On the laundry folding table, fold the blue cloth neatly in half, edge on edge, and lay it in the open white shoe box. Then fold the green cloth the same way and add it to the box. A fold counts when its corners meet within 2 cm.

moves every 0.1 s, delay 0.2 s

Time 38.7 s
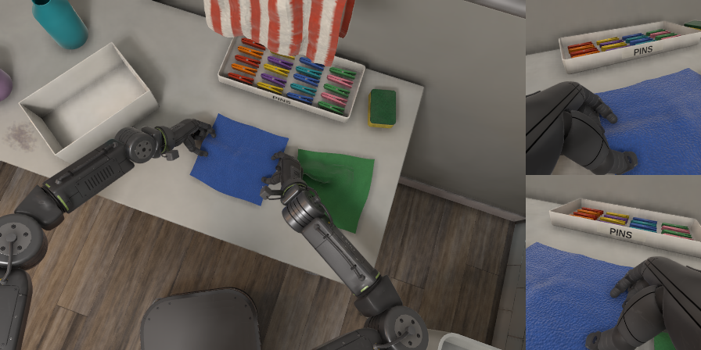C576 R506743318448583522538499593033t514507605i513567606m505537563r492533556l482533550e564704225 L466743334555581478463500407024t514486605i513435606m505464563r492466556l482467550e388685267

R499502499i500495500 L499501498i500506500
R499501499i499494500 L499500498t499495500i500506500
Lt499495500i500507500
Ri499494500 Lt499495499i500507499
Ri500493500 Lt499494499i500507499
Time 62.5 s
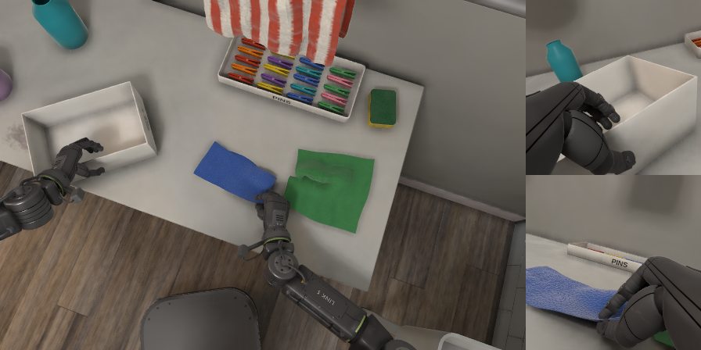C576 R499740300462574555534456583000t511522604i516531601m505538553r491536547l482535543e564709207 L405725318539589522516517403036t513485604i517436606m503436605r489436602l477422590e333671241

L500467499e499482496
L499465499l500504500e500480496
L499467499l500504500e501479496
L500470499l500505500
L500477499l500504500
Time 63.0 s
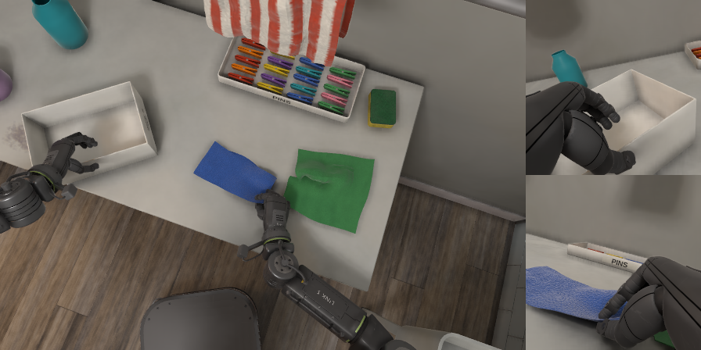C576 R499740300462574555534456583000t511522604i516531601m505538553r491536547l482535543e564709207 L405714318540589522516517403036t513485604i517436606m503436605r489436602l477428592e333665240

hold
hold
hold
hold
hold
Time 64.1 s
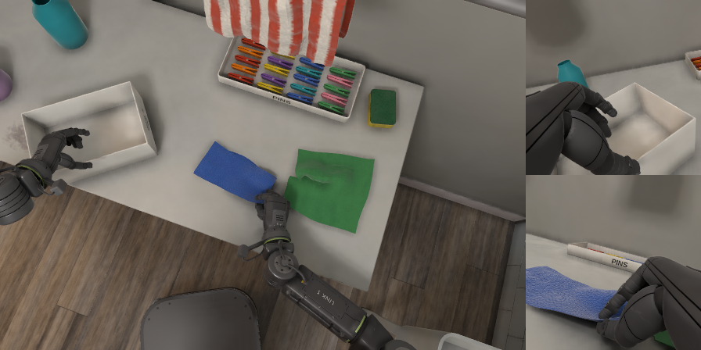C576 R499740300462574555534456583000t511522604i516531601m505538553r491536547l482535543e564709207 L405706318540589522516517403047t513498605i516421606m504456589r491455591l479447588e333660239

Lm500502494r500500488
Lm500500496r500500495
Lr501501497l500499498
hold
Lt500497501i500502501
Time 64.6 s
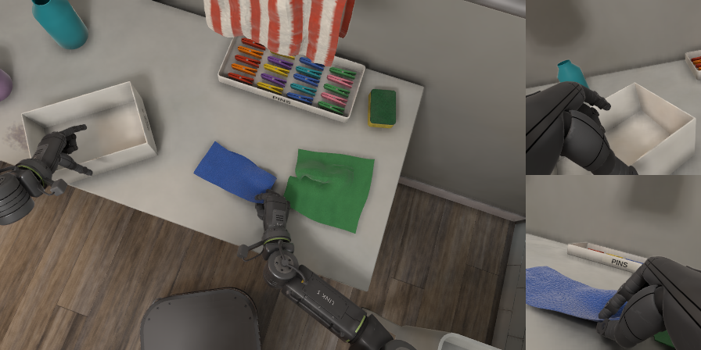C576 R499740300462574555534456583000t511522604i516531601m505538553r491536547l482535543e564709207 L405706318540589522516517403060t513511603i513411604m505464563r491466557l482468551e333660239

L504498495502501500500t500489501i499511501
L511497488503504499500t500484501i499517501
L522496479505507498500
L533495470507511498500t500489500i500511500
L542497466508512497500t500488500i500512500
L548500466508513497500t500496500i500503500e506508510
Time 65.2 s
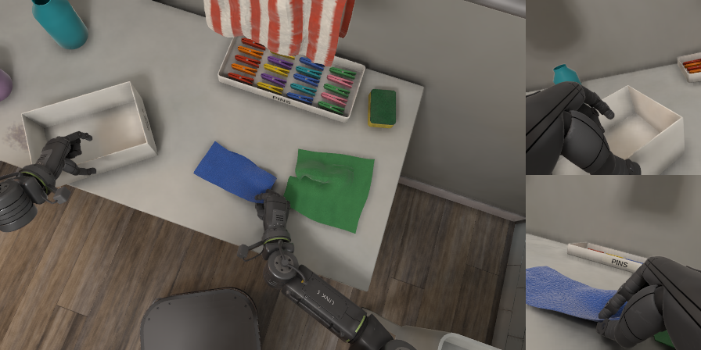C576 R499740300462574555534456583000t511522604i516531601m505538553r491536547l482535543e564709207 L409705315541588523512520403037t513495604i512427605m505463563r492466556l482467551e332661238

L552505471508514496500t500492500i501506500m500500499r500500499l500500499e512512517
L556511478510517496500t500500499i500502500r499500500e516517522
L559517484511518496500t500497500i500505500
L561521489511519496500t500497500
L563524491511518496500t500496500
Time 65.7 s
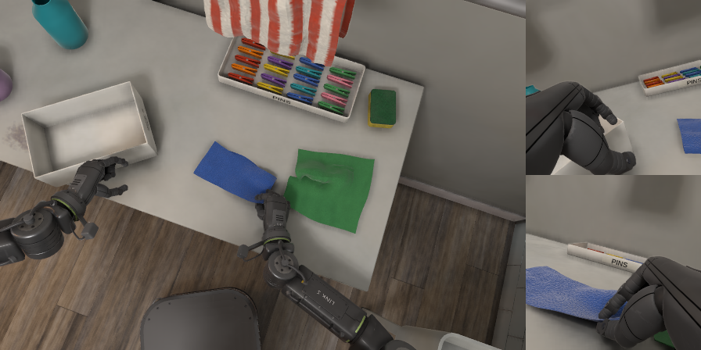C576 R499740300462574555534456583000t511522604i516531601m505538553r491536547l482535543e564709207 L429707303549583525494531405024t513486604i513436605m505463562r492467555l482467550e335665243

L564525493511518495500t500496500i500504500r501500500e535541529
L565526493511517495500t500490498i501511498m500500498r501499498l501500499
L565526494511517495500t500498500i500502500m500500501r501500500l501500500
R499498499 L561527495510517496500t500501500i500498500m500500501
R499496499 L555527496510516496500t500504501r500500501l500500501e539543513
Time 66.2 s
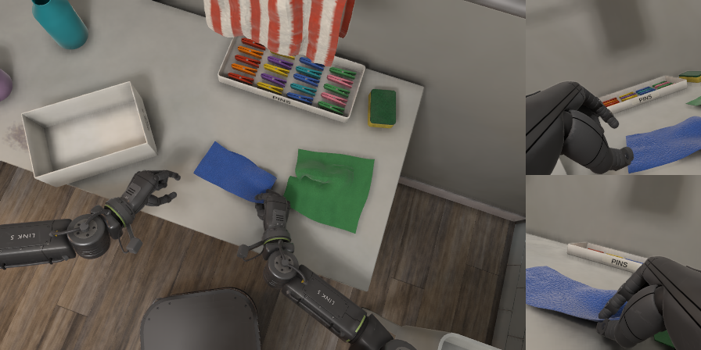C576 R499740300462574555534456583000t511522604i516531601m505538553r491536547l482535543e564709207 L455716300560577523474546415012t513479604i513444604m505463561r492466554l482467549e348679254

R499494499 L546528499508512497500e536538509
R499492499 L538529501
R499490498 L532531504
R499490498 L527533506
R499490498 L522532507
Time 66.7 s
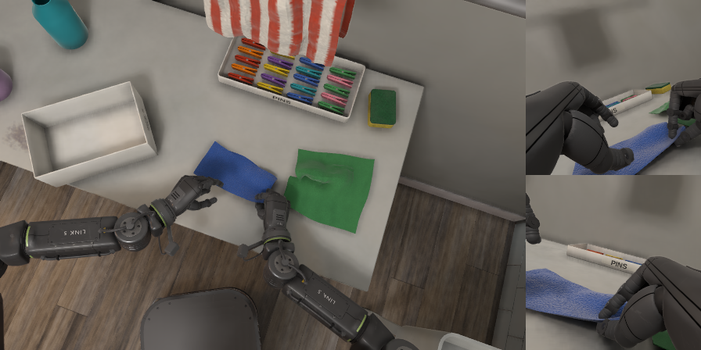C576 R499738300462574555534456583000t511522604i516531601m505538553r491536547l482535543e565709207 L475727299567572519462555426018t513482604i513440605m505463562r492466555l482467550e363695260

R500491499 L518529506
L513521504
R499496499
hold
hold
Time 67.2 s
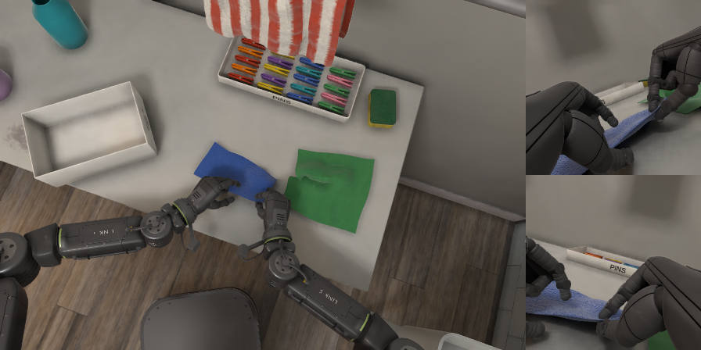C576 R499735300462574555534456583000t511522604i516531601m505538553r491536547l482535543e566706208 L484739302567572520462556426018t513482604i513440605m505463562r492466555l482467550e373706259

hold
hold
hold
L502499503
L505499508
L507499512e512495505
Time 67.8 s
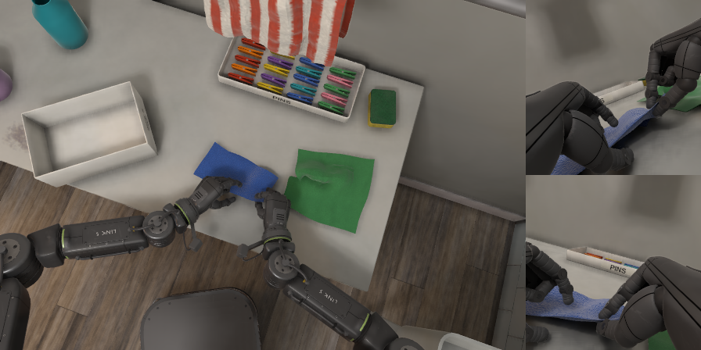C576 R499735300462574555534456583000t511522604i516531601m505538553r491536547l482535543e566706208 L484739302567572520462556426018t513482604i513440605m505463562r492466555l482467550e374708259

R500499499 L507499513
L502499513
L496499513
L490498513
L486498512
